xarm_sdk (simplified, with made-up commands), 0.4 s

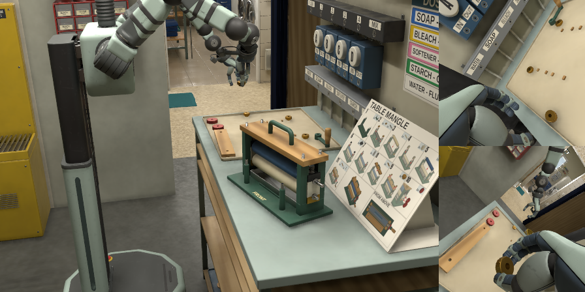R 486 -214 1146, 0 0 -100, 8 100 0, 19, tips 13 23 104, 20 56 105, 6 55 105, -8 36 47. L 558 261 1011, 1 1 -100, -98 18 -1, 36, tips 12 -15 104, 20 -64 105, 6 -64 106, -8 -34 56. Base. Camera 167 -1890 1605, 13 92 -38, 99 -15 -3
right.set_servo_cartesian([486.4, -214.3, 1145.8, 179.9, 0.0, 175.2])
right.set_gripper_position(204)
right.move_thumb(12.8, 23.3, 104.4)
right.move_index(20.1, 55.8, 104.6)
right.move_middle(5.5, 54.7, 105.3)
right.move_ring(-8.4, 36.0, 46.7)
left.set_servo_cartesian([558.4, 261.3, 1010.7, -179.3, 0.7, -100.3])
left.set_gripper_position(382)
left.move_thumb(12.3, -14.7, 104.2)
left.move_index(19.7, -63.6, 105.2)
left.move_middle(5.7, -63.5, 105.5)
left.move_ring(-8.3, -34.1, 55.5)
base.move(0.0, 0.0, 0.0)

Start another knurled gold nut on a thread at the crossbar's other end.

right.set_servo_cartesian([486.1, -214.2, 1146.0, 179.9, 0.0, 175.2])
right.set_gripper_position(40)
right.move_thumb(13.8, 40.4, 99.4)
right.move_index(19.1, 48.8, 103.6)
right.move_middle(5.4, 46.6, 102.3)
right.move_ring(-8.4, 35.7, 46.6)
left.set_servo_cartesian([594.0, 255.2, 964.2, -178.9, 0.3, -89.3])
left.set_gripper_position(380)
left.move_thumb(12.5, -15.1, 105.0)
left.move_index(19.7, -63.1, 106.0)
left.move_middle(5.7, -63.6, 105.5)
left.move_ring(-8.3, -34.0, 55.6)
base.move(0.0, -0.1, 0.0)
